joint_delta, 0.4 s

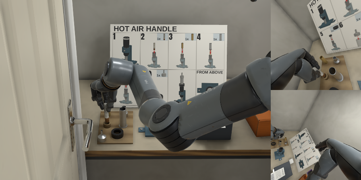R joints 91 59 -53 107 -105 95 -115, 504 -38 475, 0 0 -100, 100 0 0, 96, tips 17 -13 122, 29 106 123, 6 107 125, -18 107 121. L joints 34 39 -36 72 33 -48 30, 710 296 88, 4 0 -100, -100 2 -4, 4, tips 17 -36 123, 24 -55 124, 6 -58 125, -13 -40 61. Torso joints 764. Camera -388 891 909, 72 -46 -52, -55 -84 -1

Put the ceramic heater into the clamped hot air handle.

R501500501500501501500500 L509559529630528391529496t502486496i500507498m500508496r500499497 T499
